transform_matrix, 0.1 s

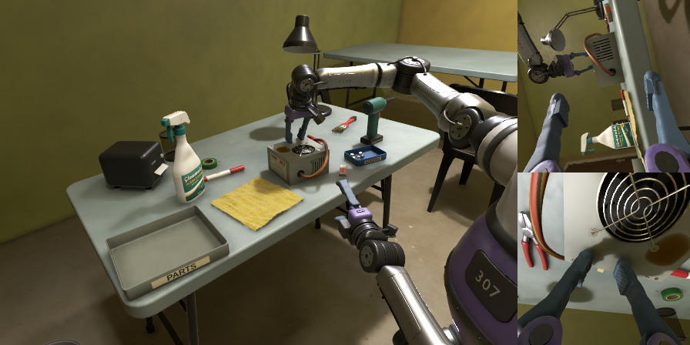R 394 -644 103, 10 -25 -96, 93 38 0, 30. L 334 -318 44, 9 -100 0, 0 0 -100, 100. Camera 582 389 548, -5 -88 -48, -99 9 -7
right matrix: -0.360 0.927 0.105 0.394 0.893 0.375 -0.249 -0.644 -0.270 0.004 -0.963 0.103; gripper: 0.030
left matrix: -0.996 0.003 0.087 0.334 -0.087 -0.003 -0.996 -0.318 -0.003 -1.000 0.003 0.044; gripper: 0.100

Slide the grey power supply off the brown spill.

right matrix: -0.393 0.913 0.106 0.396 0.882 0.407 -0.235 -0.636 -0.258 0.001 -0.966 0.092
left matrix: -0.996 0.002 0.087 0.334 -0.087 -0.001 -0.996 -0.319 -0.002 -1.000 0.001 0.044
